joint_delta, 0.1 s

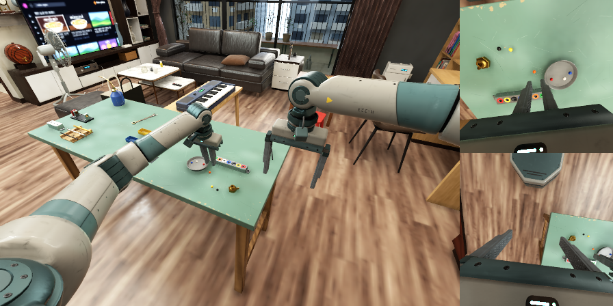R joints 101 4 -99 80 -77 84 -105, 616 82 1016, 0 0 -100, 0 100 0, 128. L joints 55 43 -45 77 56 -91 22, 734 428 855, 22 1 -98, -2 100 1, 23. Torso joints 709. Camera 134 41 1448, 71 35 -61, 44 -90 0

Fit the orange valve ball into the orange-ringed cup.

L485510504522509500499500
